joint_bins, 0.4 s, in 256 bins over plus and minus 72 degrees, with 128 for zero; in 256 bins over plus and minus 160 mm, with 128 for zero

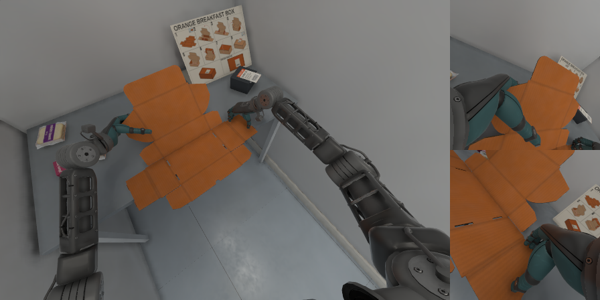R joints 42 40 -35 76 65 -62 -24, 656 -298 816, 1 0 -100, 80 60 1, 82, tips 14 -3 124, 21 94 125, 4 94 125, -12 95 122. L joints 37 18 -19 84 54 -55 56, 700 95 959, 12 -90 -43, -96 -21 17, 95, tips 15 8 124, 21 -103 125, 4 -102 125, -13 -102 122. Torso joints 288. Base. Camera 222 -27 1436, 45 -20 -87, -41 -91 0

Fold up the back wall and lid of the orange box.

128 128 128 127 128 128 128 178 128 129 128 128 128 128 128 128 128 128 128 128 116 142 122 160 121 130 115 253 128 128 128 128 128 128 128 128 128 128 128 128 129 128 128 128
